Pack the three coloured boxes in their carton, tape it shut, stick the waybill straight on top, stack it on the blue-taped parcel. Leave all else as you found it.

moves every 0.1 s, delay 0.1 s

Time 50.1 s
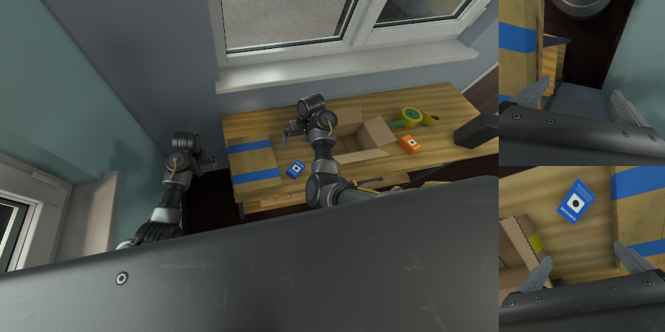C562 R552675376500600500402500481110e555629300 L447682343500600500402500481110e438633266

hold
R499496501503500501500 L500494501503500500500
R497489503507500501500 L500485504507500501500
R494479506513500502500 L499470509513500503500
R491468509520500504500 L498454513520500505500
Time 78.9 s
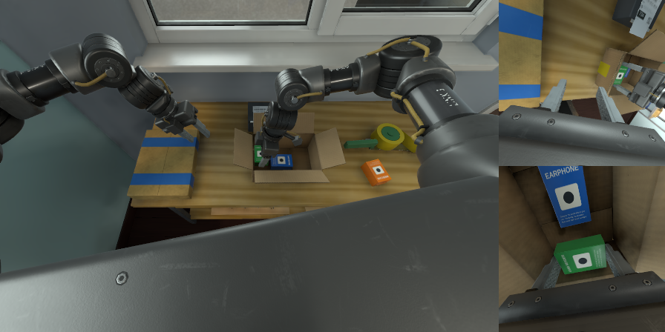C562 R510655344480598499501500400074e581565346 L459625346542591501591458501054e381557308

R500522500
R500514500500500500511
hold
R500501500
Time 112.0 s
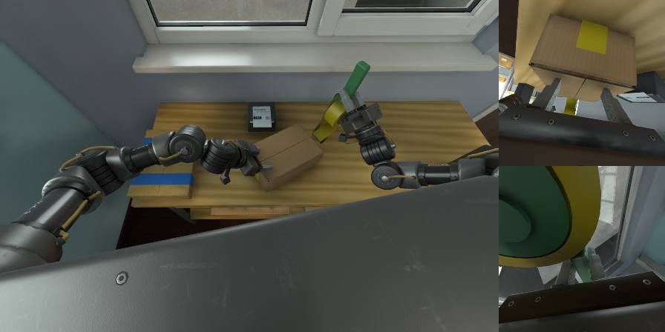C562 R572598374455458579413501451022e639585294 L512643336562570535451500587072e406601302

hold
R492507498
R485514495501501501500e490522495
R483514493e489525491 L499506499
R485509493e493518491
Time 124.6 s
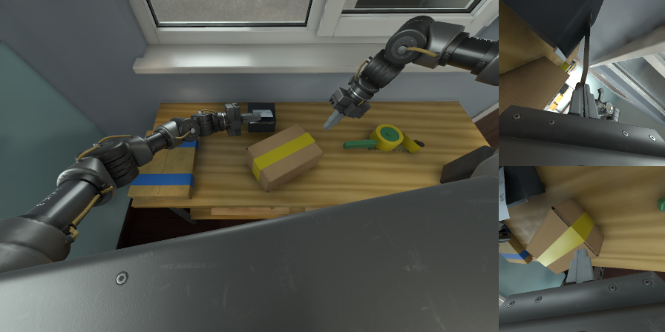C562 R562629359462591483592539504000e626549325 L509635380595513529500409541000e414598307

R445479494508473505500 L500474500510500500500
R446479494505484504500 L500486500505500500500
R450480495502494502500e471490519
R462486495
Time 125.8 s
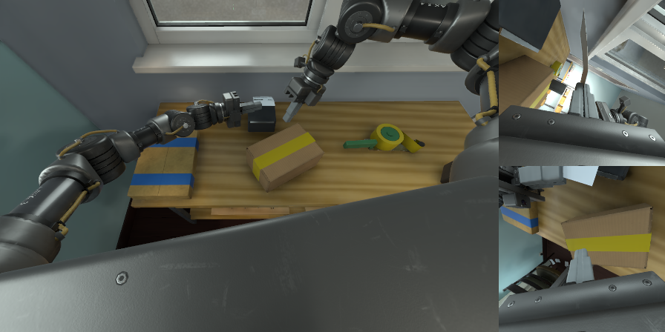C562 R528615355463591479579542545000e606543339 L510623379594508532500403526000e407595307

L512499459501488500500
L515499451501485500500
L515499449500485500500
L515499448500485500500e504534469
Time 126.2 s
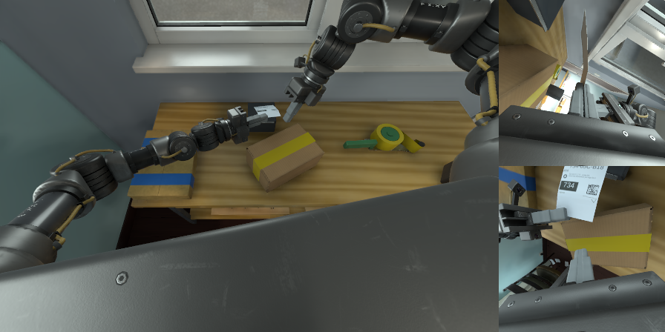C562 R528615355463591479579542545000e606543339 L515623364588508547496403525000e401604298

R499501499 L515499449500485499500e513537466
R495503497 L515500449500485499500e523541461
R488507493 L513500454500486500500
R478512487 L510500465500489500500
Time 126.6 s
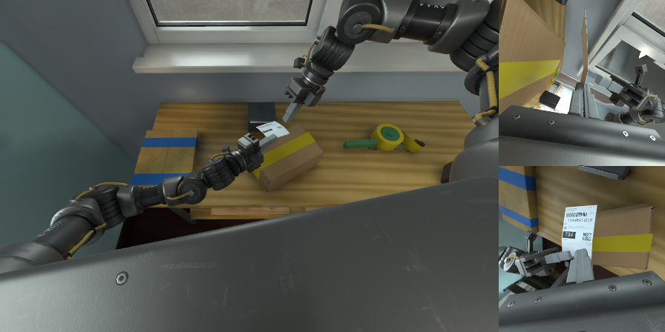C562 R527615355463591479579543545000e606543339 L521623342576508565490403524000e406619283

R471516483 L506500478500493499500
R474515486 L503500490
R482510491 L500500498500499500500
R491505495
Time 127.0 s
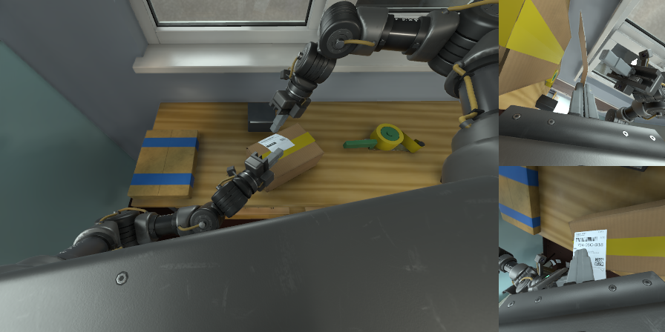C562 R516621349463591479579542545000e599548343 L524623331568508573487404523000e414629272

hold
hold
hold
L501507499
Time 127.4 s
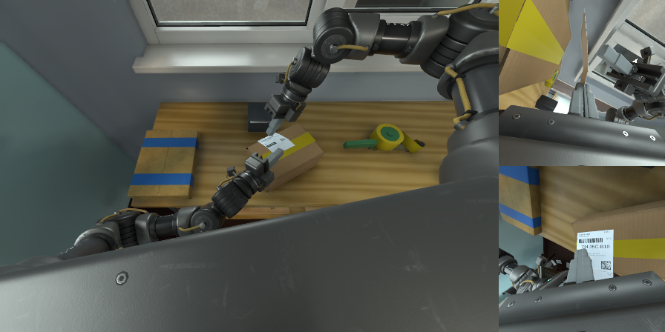C562 R515622348463591479579542545000e598549343 L523622331568508573487403523000e414629272

L501516498
L502524496
R500501500 L502529495500499500500
R500509500 L502526494
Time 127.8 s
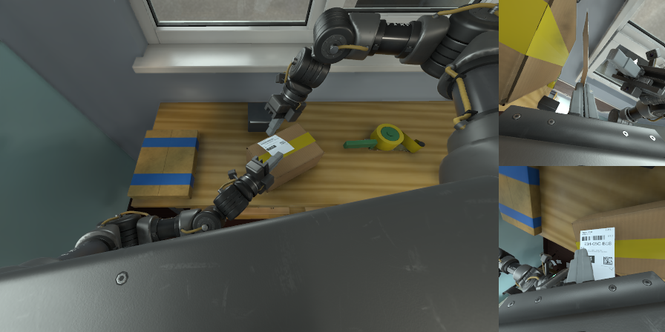C562 R515622348463591479579542545000e598549343 L524628331568508573487403523000e415630269

R500520500 L503521494
R500534500 L502516496e503502497
R500542500 L502513497
R500537500 L501508499
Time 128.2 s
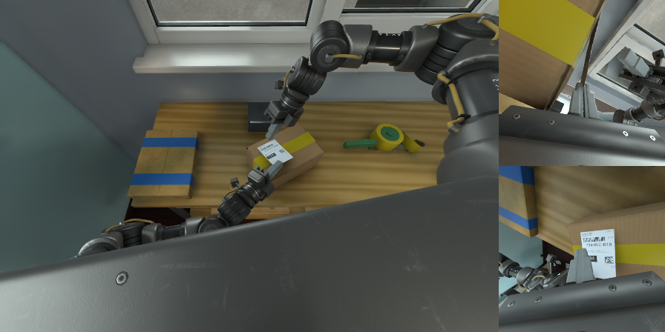C562 R515630348463591479579542545000e597554343 L525638328567508574487403523000e417632266

R500525500
R500517500
R500513500 L500500499500500500514
R500507500
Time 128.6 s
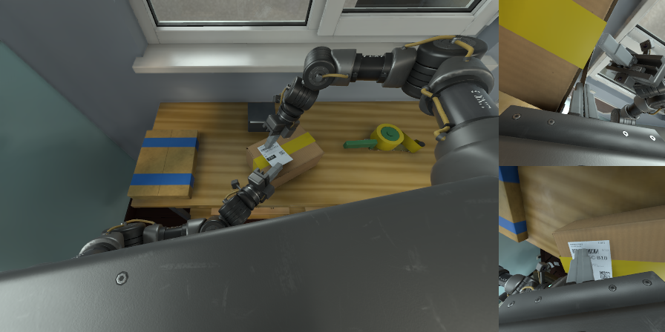C562 R515643348463590479579543545000e596561343 L525640328567508574487403523000e417632265

R500505500
hold
L499502497
L494501492
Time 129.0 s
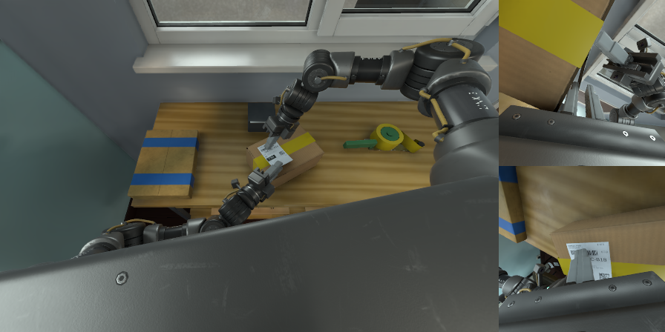C562 R515644348463590479578543545000e596562343 L525639329567508574487403522013e417632266

R500503500 L487500486
R500498500 L478497477
R503494498 L472494472
R520493490e520491493 L476493474500500500500
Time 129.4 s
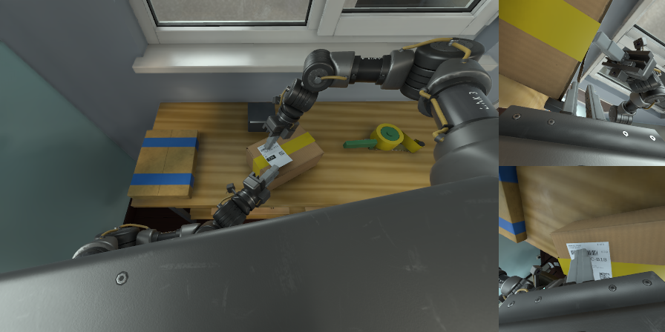C562 R515643348463590479578543545000e596562343 L520639323567508573487403523014e412633261

R536496483 L483494481
R529504486 L492497490
R512511495
R500509500
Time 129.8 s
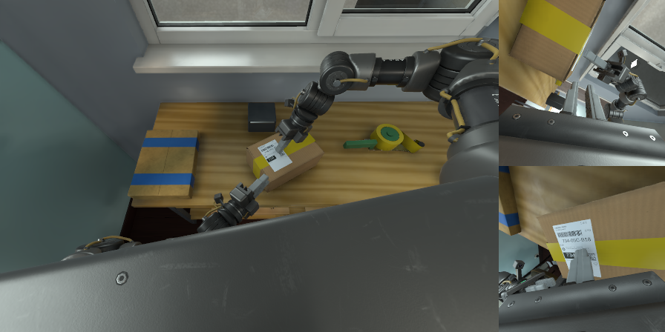C561 R525642343463591480579542545000e606560339 L512637315567508573487403523014e404632255

R498503501
R498498501
R496493500
R487493495
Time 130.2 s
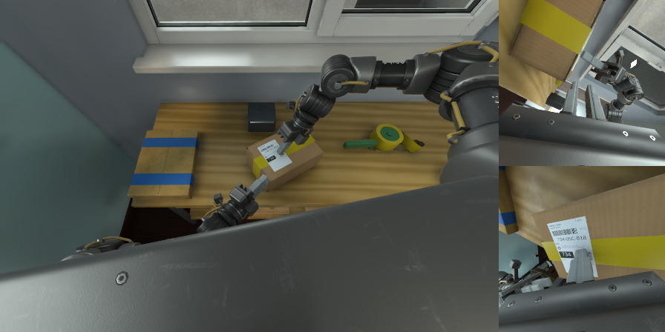C562 R526643343463591479579542545000e606561338 L513637314567508573487403523014e404632255

R480498489
R484505490
R494510496
R500508500
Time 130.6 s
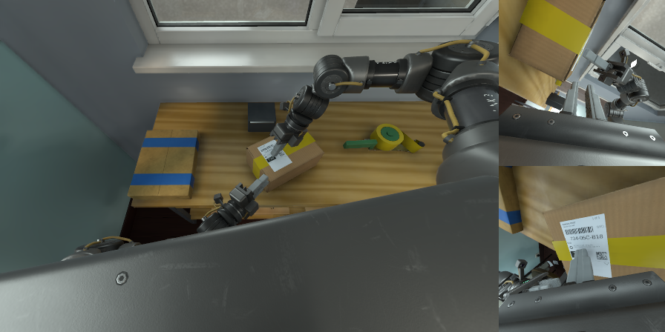C562 R520643340463591479579542545000e602562340 L513637314567508573487403523014e404632255

R501503501
R501498501
R499494500
R490493495 L500500500
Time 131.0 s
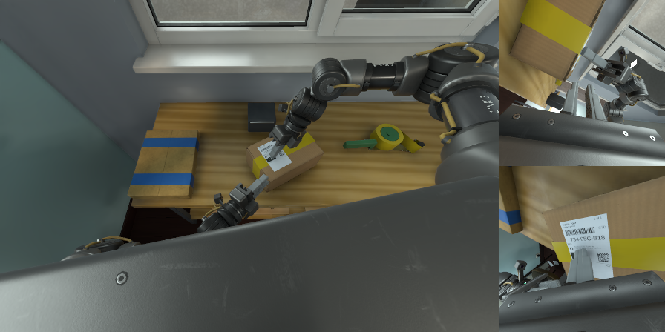C562 R519643340463590479578543545000e602562340 L512637315567508573487403523014e404632255

R481497489
R485505491
R494510496
R500508500
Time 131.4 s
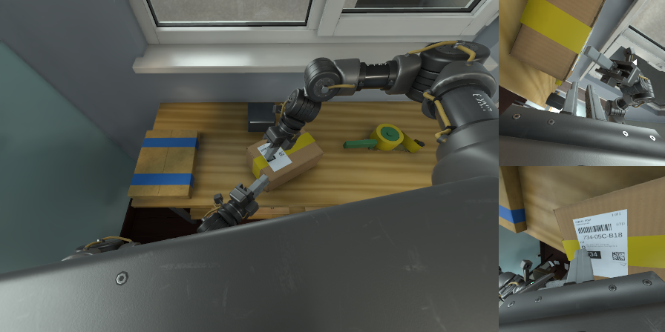C562 R514643337463591479579542545000e598563342 L513637314567508573487403523014e404632255

R501503500 L501500500
R501498500
R504494498
R520493490
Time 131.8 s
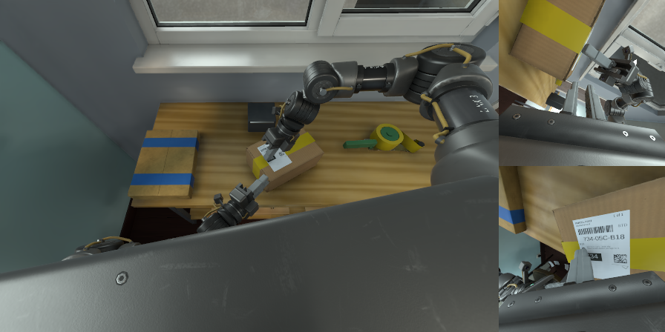C562 R514643337463590479578543545000e598564342 L512637314567508573487403523014e404632254

R535497483
R529505486
R513510494
R501509500e500501500
